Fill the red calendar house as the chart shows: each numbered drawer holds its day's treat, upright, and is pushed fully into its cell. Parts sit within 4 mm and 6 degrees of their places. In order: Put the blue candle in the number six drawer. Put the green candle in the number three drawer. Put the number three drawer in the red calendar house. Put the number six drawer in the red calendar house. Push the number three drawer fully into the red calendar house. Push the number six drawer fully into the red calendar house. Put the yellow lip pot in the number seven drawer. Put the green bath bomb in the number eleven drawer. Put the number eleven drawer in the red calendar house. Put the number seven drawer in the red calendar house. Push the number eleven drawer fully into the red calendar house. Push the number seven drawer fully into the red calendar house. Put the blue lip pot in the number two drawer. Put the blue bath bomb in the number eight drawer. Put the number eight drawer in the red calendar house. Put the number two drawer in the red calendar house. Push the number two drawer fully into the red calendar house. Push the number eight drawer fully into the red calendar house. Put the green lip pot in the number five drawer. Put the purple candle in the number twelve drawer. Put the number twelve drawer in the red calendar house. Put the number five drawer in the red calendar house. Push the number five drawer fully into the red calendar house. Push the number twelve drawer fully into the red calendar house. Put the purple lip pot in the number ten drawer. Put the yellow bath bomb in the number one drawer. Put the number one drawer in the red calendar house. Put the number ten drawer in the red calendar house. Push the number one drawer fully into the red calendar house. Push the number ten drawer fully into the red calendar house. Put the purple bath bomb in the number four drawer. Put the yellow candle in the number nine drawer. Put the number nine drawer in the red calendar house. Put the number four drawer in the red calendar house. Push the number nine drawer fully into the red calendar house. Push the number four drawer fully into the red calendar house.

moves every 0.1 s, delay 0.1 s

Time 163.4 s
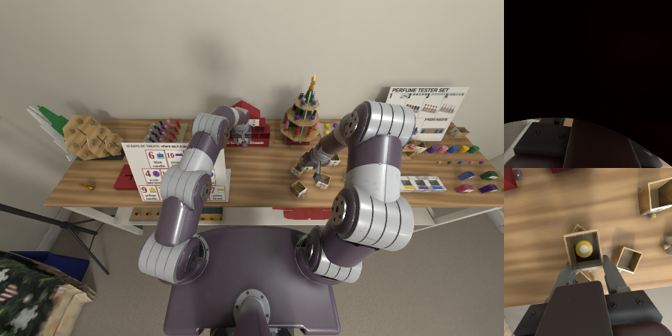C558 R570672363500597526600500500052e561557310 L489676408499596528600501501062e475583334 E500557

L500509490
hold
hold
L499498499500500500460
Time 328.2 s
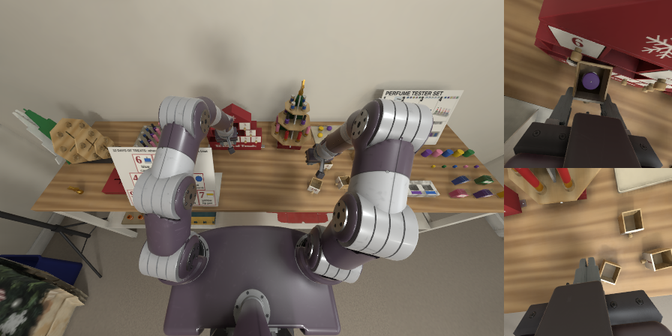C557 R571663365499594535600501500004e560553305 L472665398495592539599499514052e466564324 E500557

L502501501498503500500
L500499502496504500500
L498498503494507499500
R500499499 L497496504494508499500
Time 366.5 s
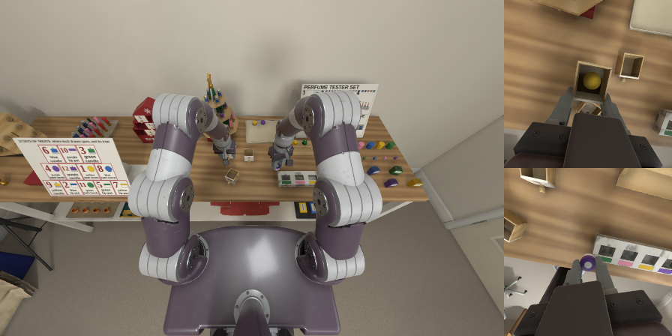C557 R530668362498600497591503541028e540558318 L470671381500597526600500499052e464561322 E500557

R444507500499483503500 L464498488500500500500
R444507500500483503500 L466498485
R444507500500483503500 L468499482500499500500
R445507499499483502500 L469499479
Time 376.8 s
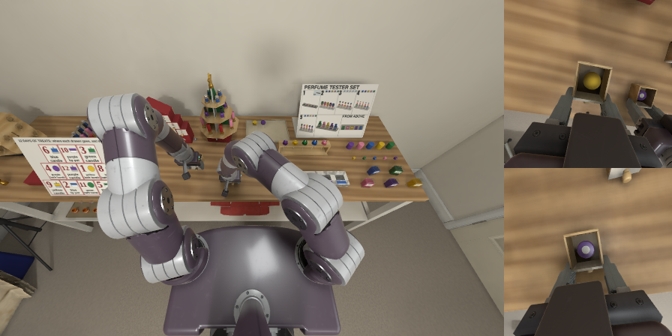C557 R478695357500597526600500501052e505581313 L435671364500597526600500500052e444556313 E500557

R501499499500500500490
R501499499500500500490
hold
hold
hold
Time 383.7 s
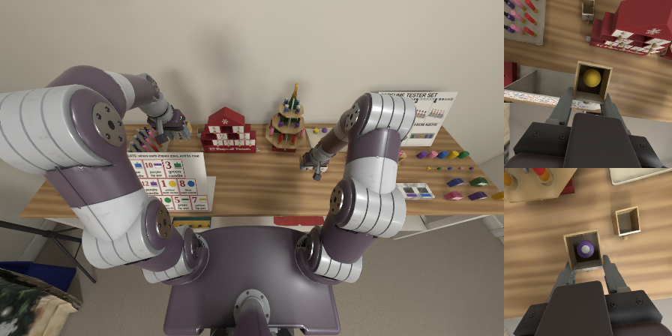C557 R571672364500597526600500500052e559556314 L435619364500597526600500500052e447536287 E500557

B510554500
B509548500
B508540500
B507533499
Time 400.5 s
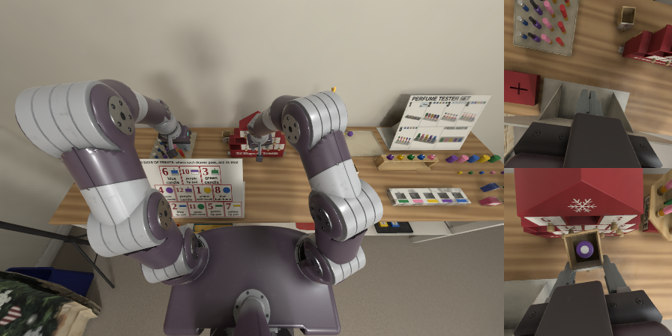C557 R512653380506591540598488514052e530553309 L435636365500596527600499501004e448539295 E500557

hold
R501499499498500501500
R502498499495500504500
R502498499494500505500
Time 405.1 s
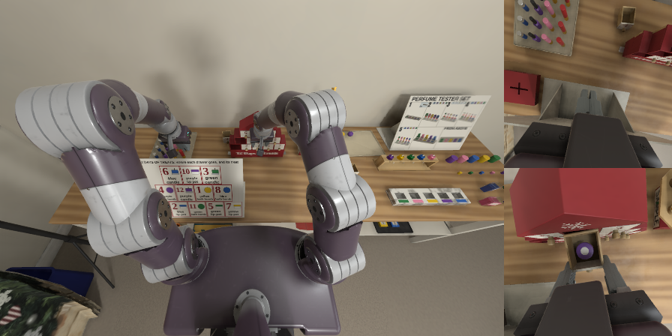C557 R512654386498594534600500507052e532555315 L435636365500596527600499501004e449539295 E500557

R498496506496505500500
R499497503498503501500
hold
hold
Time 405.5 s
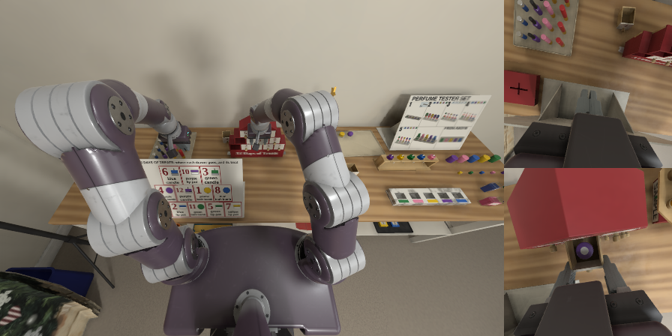C557 R511653387499596529600500501052e530557317 L435636365500596527600499501004e448539294 E500557

R500499499
R500499501
R500499506500500499500
R501499512
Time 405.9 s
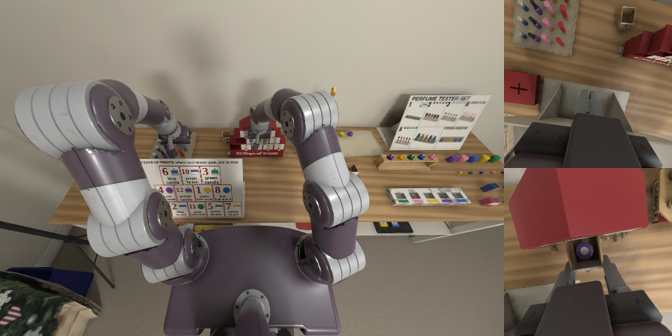C557 R511653388500596529600500500052e530557317 L435636365500596527600499501004e448539295 E500557

R501499515
R500499514
R500499508
R500499502500500500514
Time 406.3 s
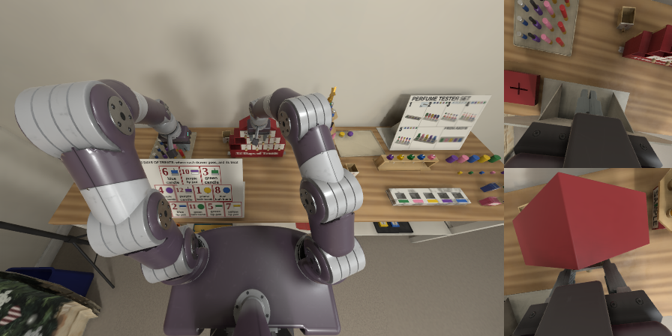C557 R510653394500596528600500500052e530561320 L435636365500596527600499501004e448539294 E500557

R501499499500500500510
R501499499
hold
R500499498
R500498489499500500500
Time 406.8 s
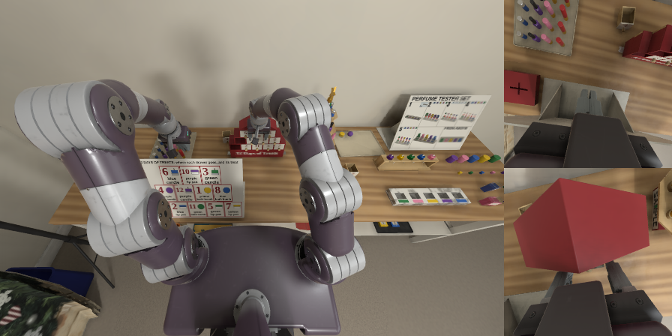C557 R511653394500596528600499500062e530561321 L435636365500596527600499501004e448539295 E500557

R501496482498500500500
R501496485498500500500
R501498493
hold
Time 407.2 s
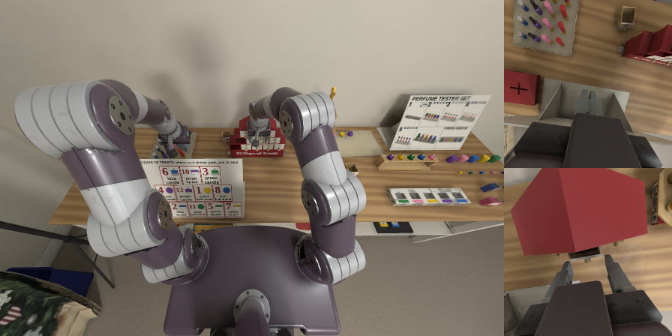C557 R511652389500596526600499501062e530558319 L435636365500596527600499501004e448539295 E500557

hold
R501499500500500500468
hold
hold
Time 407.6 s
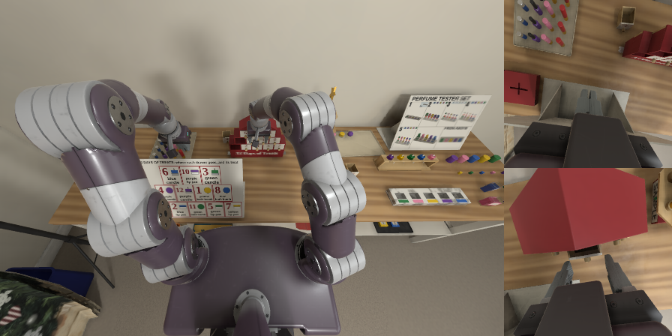C557 R511652389500597526600499501060e530558318 L435636365500596527600499501004e448539294 E500557

hold
R500499501
R500499506
R501499509
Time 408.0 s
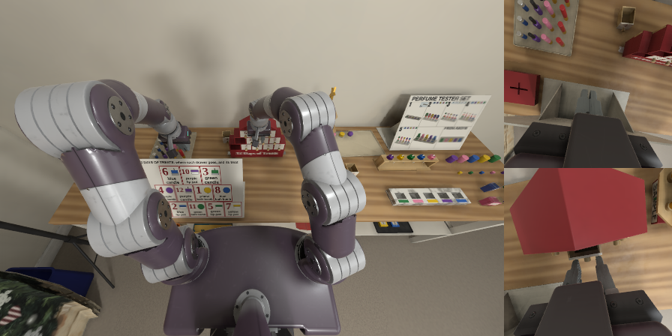C557 R510652389501597526600499501030e530559319 L435636365500596527600499501004e448539295 E500557

R501499511
R500499511
R500499511
R501499508
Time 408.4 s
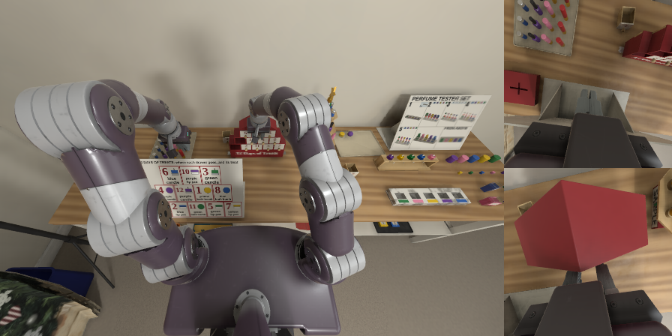C557 R510652394501597525600499501030e530562322 L435636365500596527600499501004e448539294 E500557

hold
hold
hold
hold
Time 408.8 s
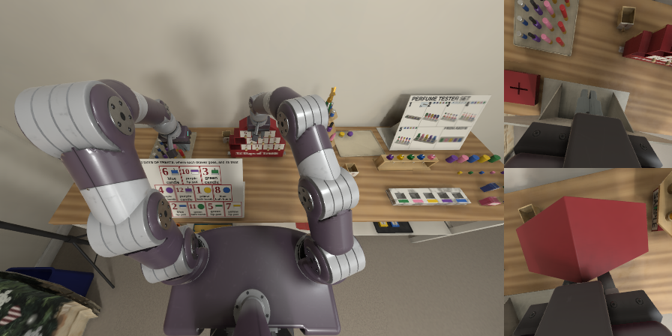C557 R511652396501597525600499501030e530563323 L435636365500596527600499501004e448539295 E500557

R501499490 L501482500
R504499479501501501500 L501465500
R516499469 L501456498
R530499466 L501460497
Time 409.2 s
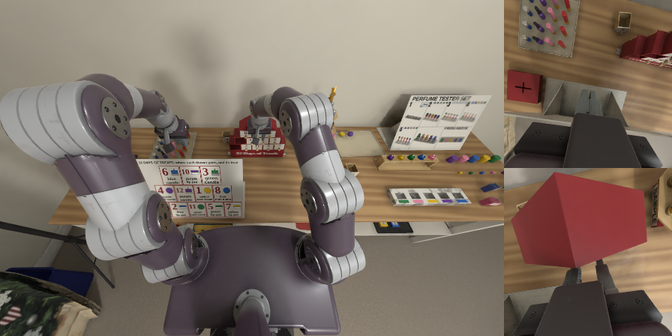C558 R512652390500596526600500500030e530560320 L435627365500596527600499502004e449538291 E500557

R539500464 L501474499
R543500463 L501490500
R544500463e522478480 Le500501501
R544500462
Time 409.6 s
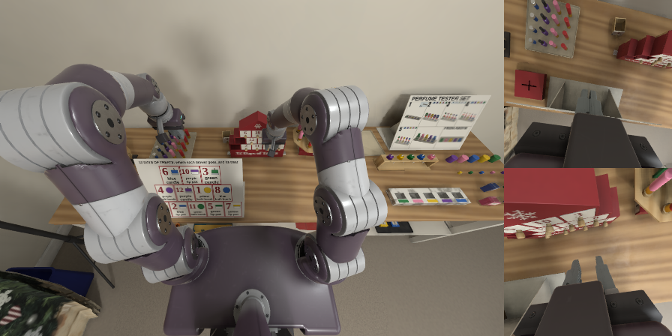C557 R527652376500596527600501500030e538551311 L435618365500596527600499501004e450536287 E500557

R544500462
R545500461
R544500462
R543500462499500499500
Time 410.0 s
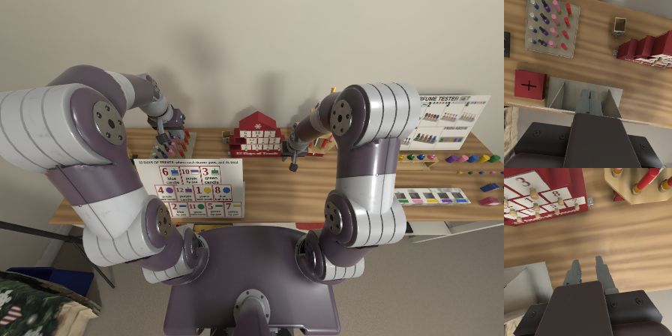C557 R543653363499596527600501500030e547543302 L435618365500596527600499501004e450536287 E500557

R544500462
R544500462
R545500462
R545500462
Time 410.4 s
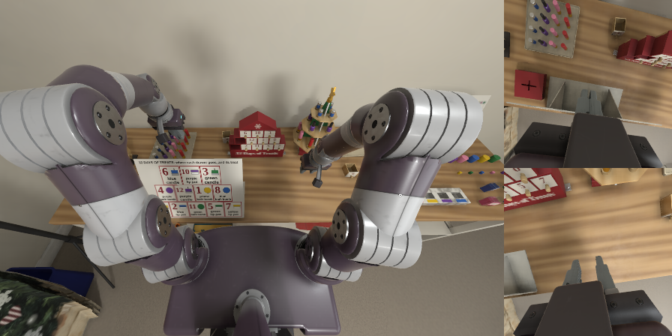C557 R563653346500596527600500500030e555540292 L434619365500596527600499501004e450536287 E500557

R545501462
R544501462
R543501462e513500484
R544501462e516498490 Le500500500
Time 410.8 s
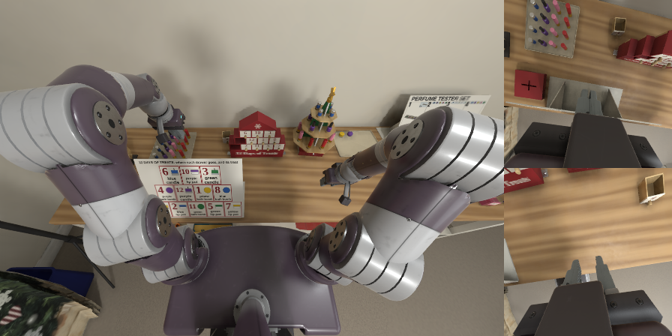C557 R581653330499596527600501500030e560540282 L434618365500596527600499501004e450536288 E500557

R544501462e517499492
R544502462e518502492
R544501462e519503491
R544500463e521503491
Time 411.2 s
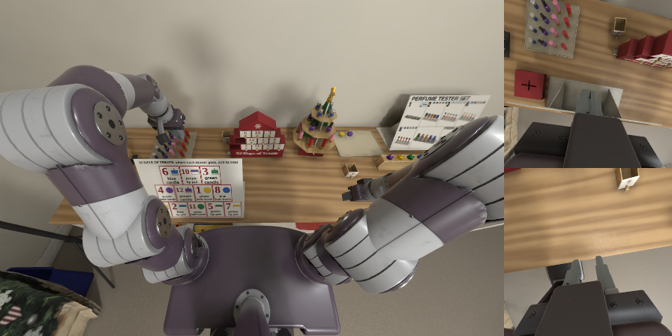C557 R599653315499596527600501500030e566540277 L434618365500596527600499501004e450536288 E500557

R544500462
R543501464
R537504469
R529505475
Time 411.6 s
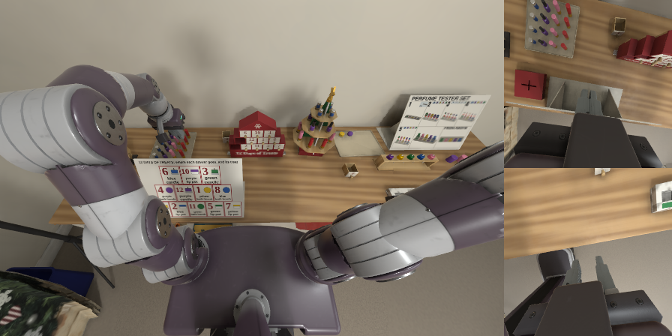C557 R616653300499596527600501500030e575541273 L434618365500596527600499501004e450536288 E500557

R517504485
R506501494
hold
hold
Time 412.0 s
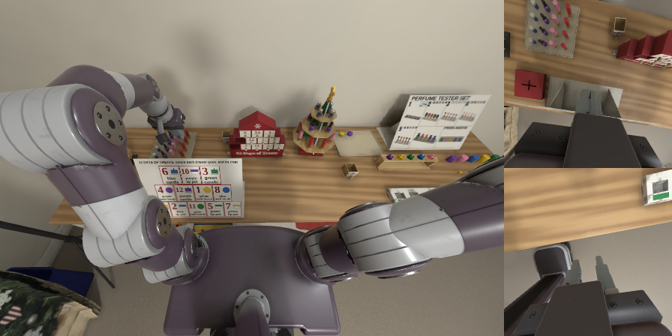C557 R622655295500596527600500500030e581544271 L434618365500596527600499501004e450536288 E500557

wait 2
L499500500
R499500500
hold
R499499500
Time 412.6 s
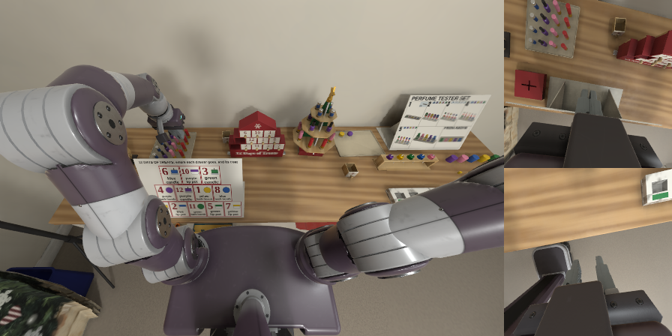C557 R622655295500596526600500500030e581543271 L434618365500596527600499501004e450536288 E500557

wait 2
R500498500 L499498499
R500495500e501495500 L499495500e500494501
R499490500e501490500 L499490500e500489501
R499485499e501485500 L499486499e500484502
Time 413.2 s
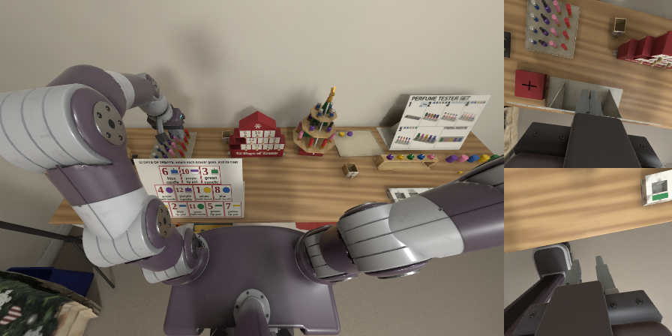C557 R622655295500596526600500500030e581543271 L434618365500596527600499501004e450536288 E500557

R499482499e501482500 L499482499e500481501
R500477499e501477500 L500477499e500476501
R500472500e500474500 L500473499e500474500
R499469500e497473499 L499469499e500474499
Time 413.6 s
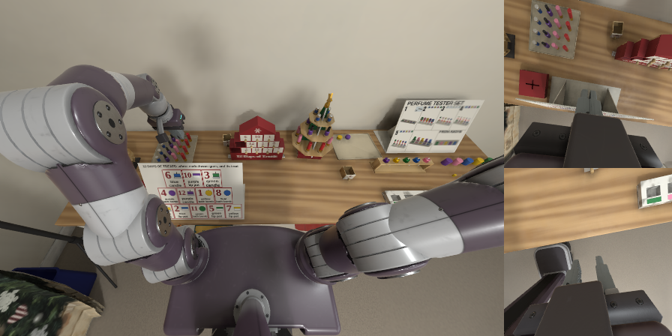C557 R622655295500596526600500500030e581544271 L434618365500596527600499501004e450536288 E500557

R499469499e496473499 L499469500e500475499
R500473499e499476500 L499474499e500476500
R500476499e501477500 L500477499e500477501
R499478500e501478500 L500478499e500477501
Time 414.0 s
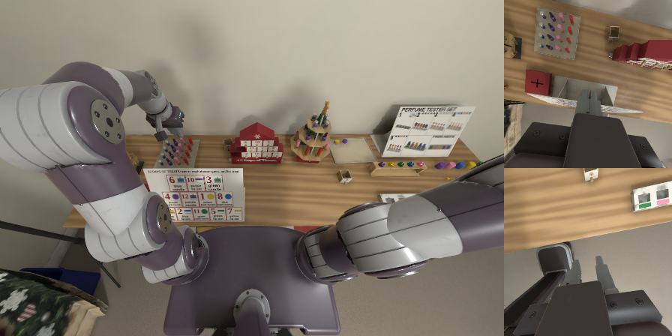C557 R622653295500596526600500500030e580543271 L434616365500596527600499501004e450535288 E500557

R499477500e501477500 L500477500e500477501
R500476499e501477500 L499476500e500477501
R500476499e501477500 L499476499e500477500
R499476499e500477500 L499476499e500477500
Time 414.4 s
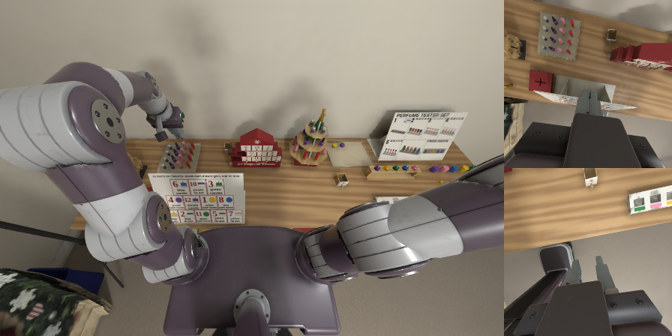C557 R622653295500596526600500500030e580543271 L434617365500596527600499501004e450536288 E500557

R499477500e500477500 L499477499e500477500
R500477500e500477500 L499477499e500477501
R500475499e500477500 L499476499e500477500
R499476499e500477500 L500477499e500477500
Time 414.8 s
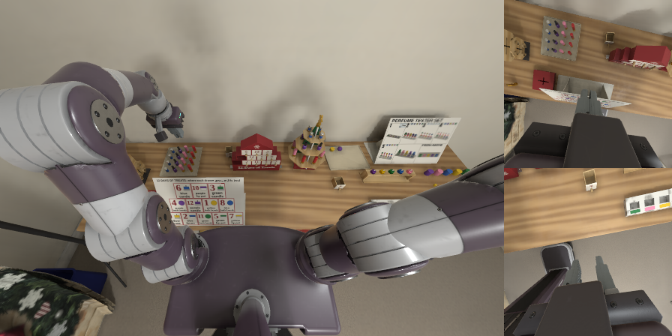C557 R622653295500596526600500500030e580541271 L434617365500596527600499501004e450534288 E500557

R499477499e500477500 L500477499e500477501
R499476500e500477500 L499476500e500477501
R500476499e501477500 L499476500e500477501
R499476499e500477500 L499476499e500477500
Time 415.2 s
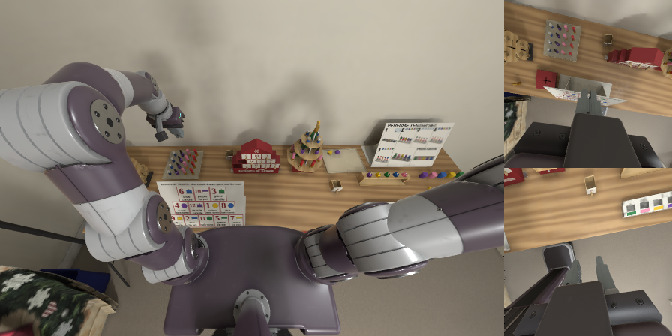C557 R622653295500596526600500500030e580543271 L434617365500596527600499501004e450535288 E500557

R499477499e500478500 L500477499e500477500
R499479500e502478501 L499479499e500478501
R500483500e505481501 L499484499e499479503
R500489499e504487501 L499489499e500485502
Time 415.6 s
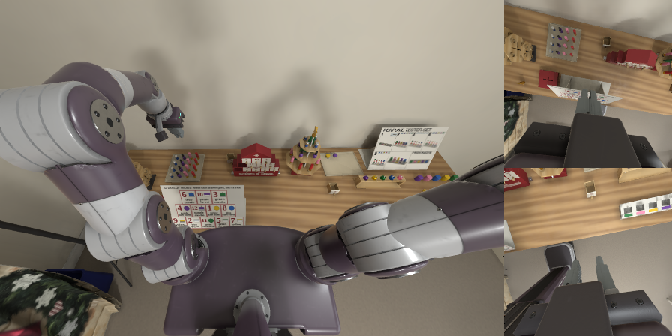C557 R622653295500596526600500500030e580543271 L434617365500596527600499501004e450535288 E500557

R499494499 L500494500e500493501
hold
hold
hold
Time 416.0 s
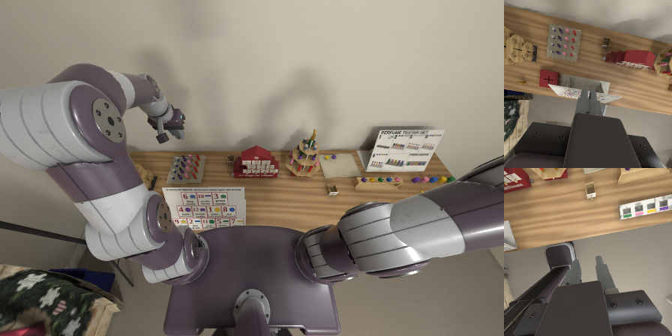C557 R622655295500596526600500500030e581543271 L434619365500596527600499501004e449536288 E500557

B502497500
B508489500
B516479500
R504501503 B523468501
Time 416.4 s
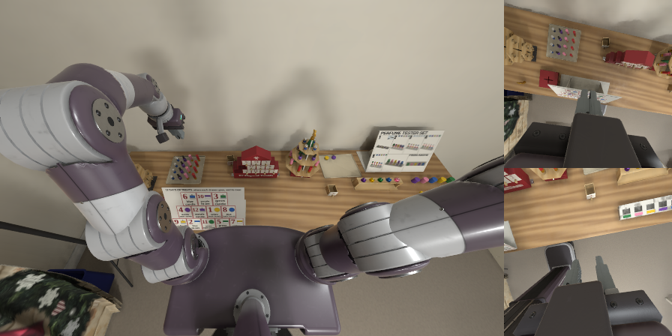C557 R623654295501596527600499500030e583543272 L435618366501596527600499501004e451536289 E500557

B529460501
B534452501
B537449501
B539446501
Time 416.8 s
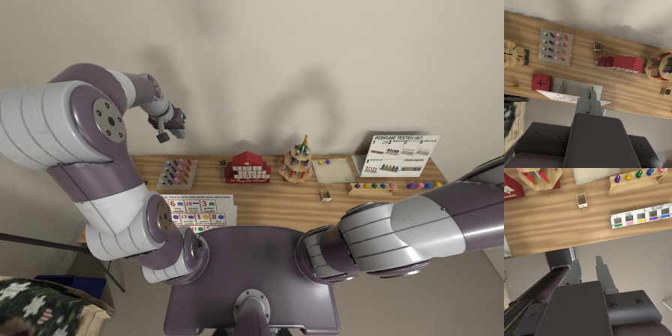C557 R623655295500596526600500500030e582543272 L435618366500596527600499501004e450536289 E500557

B538447501
B535451500
B532457500
B527463501
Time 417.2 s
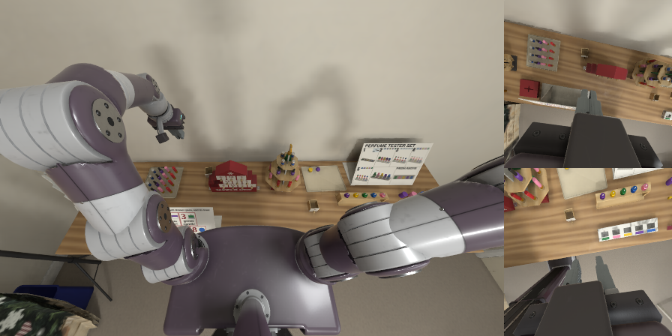C557 R622655295500597526600500500030e580543270 L434618365500596527600500501004e448536287 E500557

B519473501
L495499496 B512483500
hold
hold
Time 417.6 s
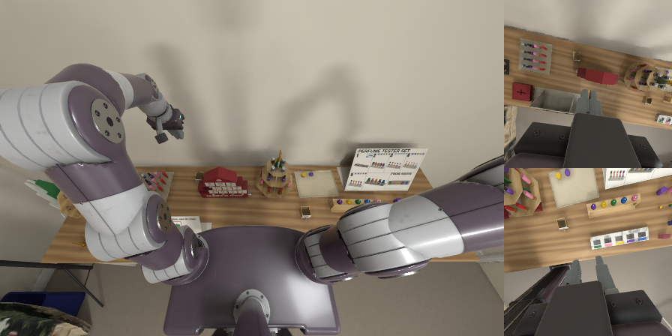C558 R621655294500597526600500500030e578543269 L433618364500596527600500502004e447536286 E500557

hold
hold
hold
hold
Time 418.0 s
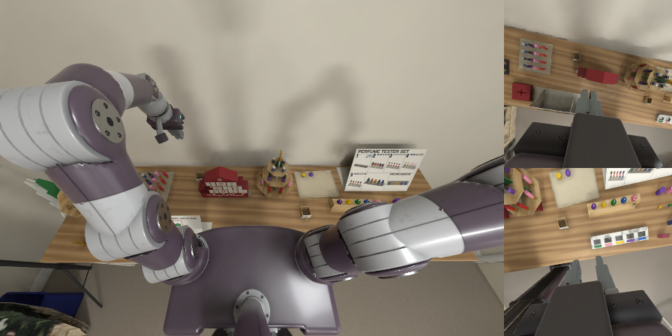C557 R623654295500596526600500500030e582543272 L434618366501596527600499501004e451536289 E500557

hold
hold
hold
L489511490497493501540
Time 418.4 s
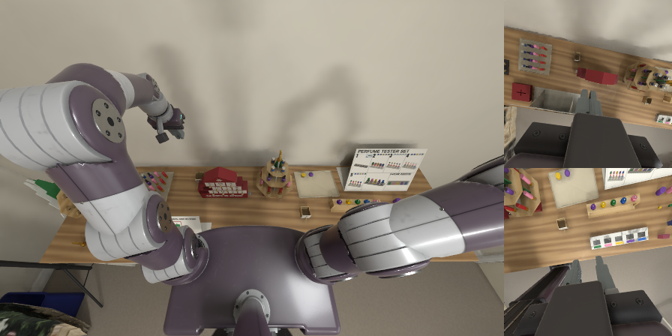C557 R622655295500597526600500500030e580543271 L434618365500596527600499501004e449536288 E500557

L481524482494485502540
L475534476492479503535
L472539472490475503500
L470542470489473504500
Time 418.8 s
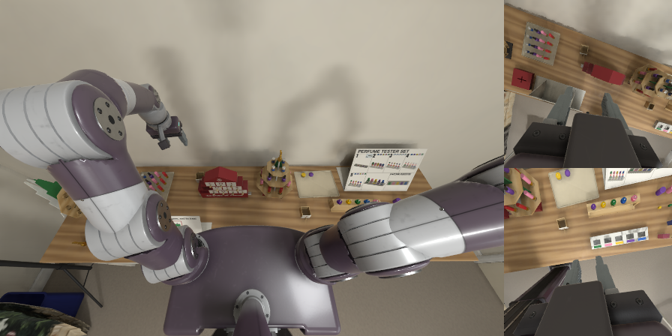C557 R622655295500596526600500500030e581543271 L428627360494598520598502519057e448537290 E500557

L469541469489474504500
L469541468490474504500
L470540469490474504500
L471541469489474504500
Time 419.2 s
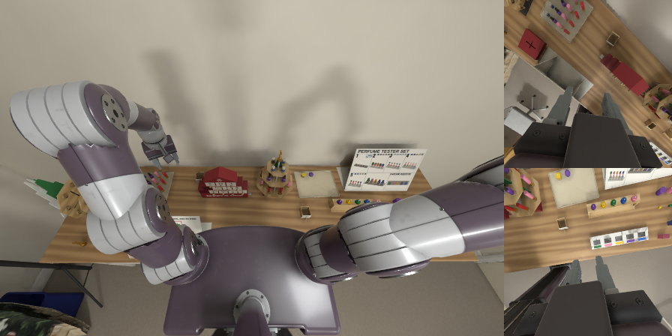C557 R622655295500596526600500500030e581543271 L416644347486599501584511553057e443541298 E500557

L471541469489474504500
L472540469489474504500
L472540469489474504500
L473540470490474505500
